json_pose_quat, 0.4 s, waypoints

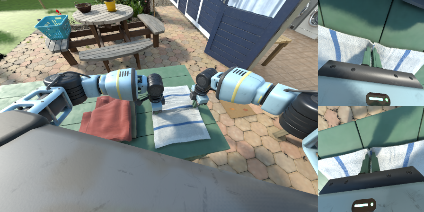R 577 -99 818, 0 -1 -100, -91 -42 0, 5. L 478 112 818, -1 0 -100, 91 42 -1, 5. Base. Head 14 55. Camera 166 17 1338, 56 14 -82, 24 -97 0
{"right": {"position": [0.577, -0.099, 0.818], "rotation": [0.003, 0.842, -0.540, 0.001], "gripper": 0.005}, "left": {"position": [0.478, 0.112, 0.818], "rotation": [0.002, -0.540, -0.842, 0.004], "gripper": 0.005}, "base": [0.000, 0.000, 0.000], "head": [0.244, 0.959]}

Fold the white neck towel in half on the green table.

{"right": {"position": [0.577, -0.099, 0.848], "rotation": [0.003, 0.842, -0.540, 0.000], "gripper": 0.000}, "left": {"position": [0.478, 0.112, 0.848], "rotation": [0.004, -0.540, -0.842, 0.005], "gripper": 0.000}, "head": [0.243, 0.958]}
